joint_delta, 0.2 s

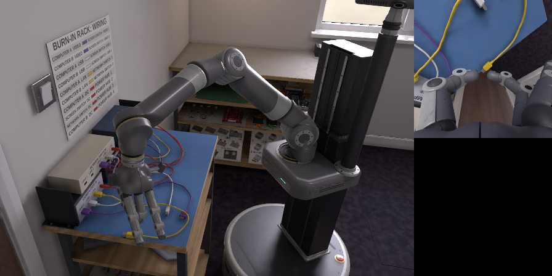R joints 19 45 51 74 -55 79 -94, 726 140 59, 12 11 -99, -20 98 8, 16, tips 0 -21 158, 30 125 157, 0 19 160, -30 124 158. Torso joints 533. Base. Camera 811 855 756, -34 -78 -52, -92 38 3

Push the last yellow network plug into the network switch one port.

R522440500605514355692501t500500500i500500500m500500500r500502499 B500500500
